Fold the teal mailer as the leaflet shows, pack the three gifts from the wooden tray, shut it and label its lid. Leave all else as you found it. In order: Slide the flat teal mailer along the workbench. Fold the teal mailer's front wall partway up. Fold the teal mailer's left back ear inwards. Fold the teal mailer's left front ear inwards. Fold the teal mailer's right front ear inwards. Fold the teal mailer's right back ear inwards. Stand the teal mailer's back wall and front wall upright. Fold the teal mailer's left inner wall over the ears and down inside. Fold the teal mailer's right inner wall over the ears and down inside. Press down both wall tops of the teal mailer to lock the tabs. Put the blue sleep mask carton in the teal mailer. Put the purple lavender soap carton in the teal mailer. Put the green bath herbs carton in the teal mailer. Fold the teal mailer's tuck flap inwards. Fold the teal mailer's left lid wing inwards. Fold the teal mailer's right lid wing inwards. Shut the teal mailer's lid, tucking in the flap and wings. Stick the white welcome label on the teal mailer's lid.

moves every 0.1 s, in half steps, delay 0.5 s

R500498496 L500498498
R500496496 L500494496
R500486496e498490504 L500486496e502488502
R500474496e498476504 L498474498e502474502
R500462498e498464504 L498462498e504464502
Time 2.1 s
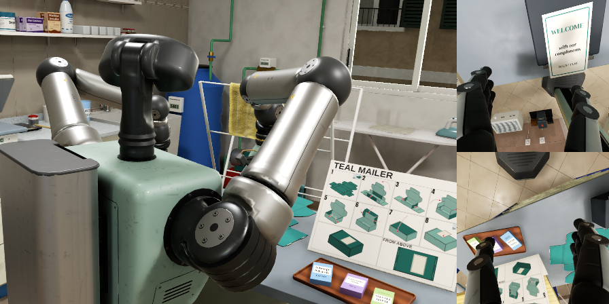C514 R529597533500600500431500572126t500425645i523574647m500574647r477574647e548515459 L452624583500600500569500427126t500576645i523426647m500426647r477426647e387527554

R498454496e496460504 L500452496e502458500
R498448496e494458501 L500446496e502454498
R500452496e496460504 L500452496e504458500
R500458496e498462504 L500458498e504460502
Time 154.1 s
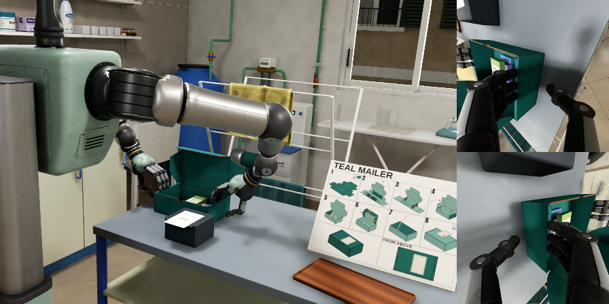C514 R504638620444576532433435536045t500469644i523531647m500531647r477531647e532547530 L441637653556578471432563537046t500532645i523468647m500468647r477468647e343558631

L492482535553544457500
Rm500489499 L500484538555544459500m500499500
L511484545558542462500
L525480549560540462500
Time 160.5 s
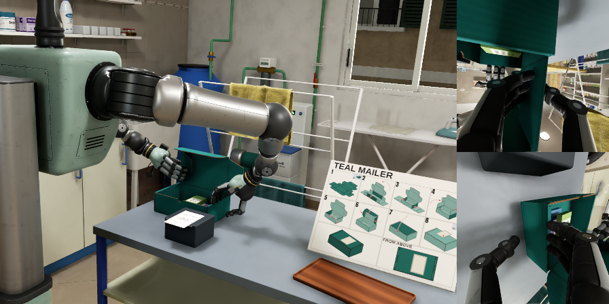C514 R504638621443576532433435536045t500469644i523531646m500531646r477531646e532547530 L466623665587544478524500597022t500522644i523488646m500482646r477477645e348561630

Rr500493500 L498500502m500501500r500499500
L494500503r500506500
L491502505r500509500e498492504
L485500508m500502499r500508500
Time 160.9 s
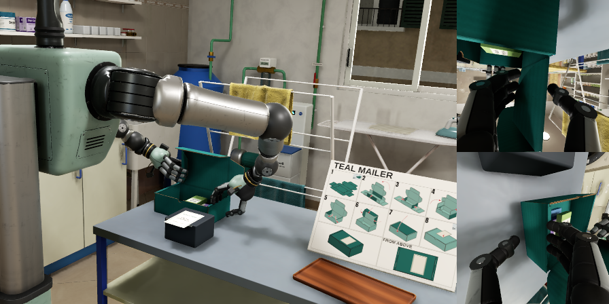C514 R504638621443576532433435536045t500469644i523531646m500531646r477531646e532547530 L466623665587544478524500597048t500534645i523471647m500469647r477458647e348561630

L479498512m500501500r500508500
L468498515r500508500
L462498514498500502500r500506500
Rr500494500 L455498511487492513500r500507499
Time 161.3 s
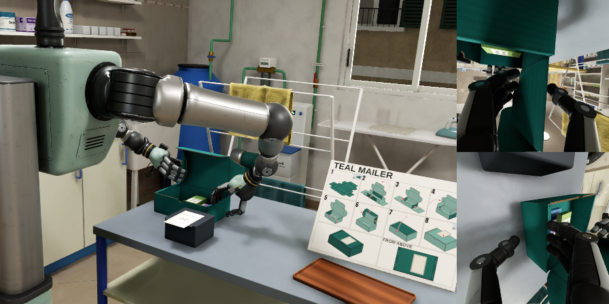C514 R504638621443576532433435536044t500469644i523531646m500531646r477531647e532547530 L465623665587544478524500597046t500533645i523470647m500469647r477459647e348560631

L451496505473484525500r500508499
L448494497460476536500
L451494489453470543500
L462502480449464545500
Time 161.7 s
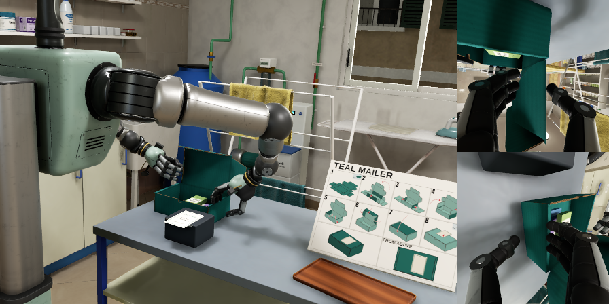C514 R504638621443576532433435536044t500469644i523531646m500531646r477531647e532547530 L458623668587544478524500597046t500533645i523470647m500469647r477463647e343559631

L475512471447460543500r500501500
L490518465450458539500r500498500
L496522461452458539500
Rm500491499 L496526459450456539500r500499500
